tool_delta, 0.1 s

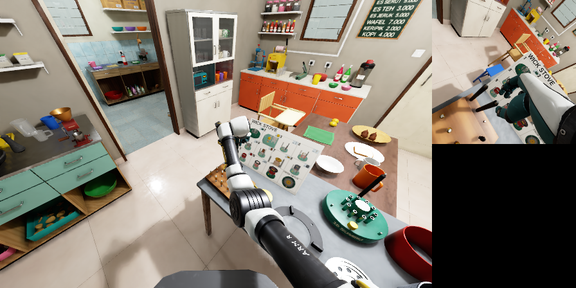R 120 513 604, 0 100 0, 34 0 94, 27, tips 15 26 124, 24 67 125, 6 68 125, -10 40 66, -21 39 59. Base. Head -1 39. Camera 727, 0 64 77, 100 0 0

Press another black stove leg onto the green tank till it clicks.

R500500517500500500501t500500500i500500500m500500500r500500499l500500499 B500500500
